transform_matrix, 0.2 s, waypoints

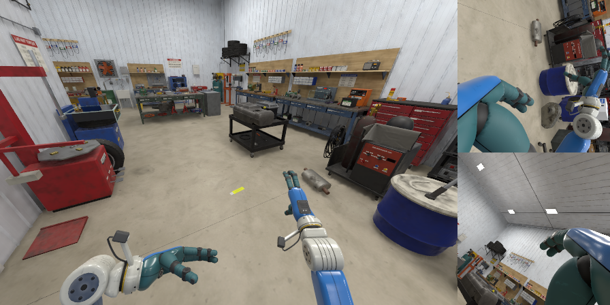R 590 -215 1146, 88 0 -47, 47 0 88, 96, tips 15 -27 114, 21 121 115, 4 122 116. L 342 60 1150, -23 -97 12, -72 25 64, 96, tips 15 12 123, 21 -106 124, 4 -106 125. Base. Head 0 27. Camera 145 3 1545, 89 0 -46, 0 -100 0
right matrix: 0.002 0.472 0.881 0.590 1.000 0.001 -0.003 -0.215 -0.003 0.881 -0.472 1.146; gripper: 0.096; thumb: 0.015 -0.027 0.114; index: 0.021 0.121 0.115; middle: 0.004 0.122 0.116
left matrix: 0.652 -0.724 -0.227 0.342 -0.057 0.251 -0.966 0.060 0.756 0.643 0.123 1.150; gripper: 0.096; thumb: 0.015 0.012 0.123; index: 0.021 -0.106 0.124; middle: 0.004 -0.106 0.125
base: 0.000 0.000 0.000
head: 0.000 0.471

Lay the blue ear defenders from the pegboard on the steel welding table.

right matrix: 0.002 0.472 0.882 0.589 1.000 -0.001 -0.001 -0.216 0.000 0.882 -0.472 1.146; thumb: 0.015 -0.028 0.114; index: 0.022 0.120 0.115; middle: 0.004 0.122 0.115
left matrix: 0.651 -0.724 -0.227 0.341 -0.059 0.250 -0.966 0.059 0.757 0.643 0.120 1.150
base: 0.005 0.008 0.016
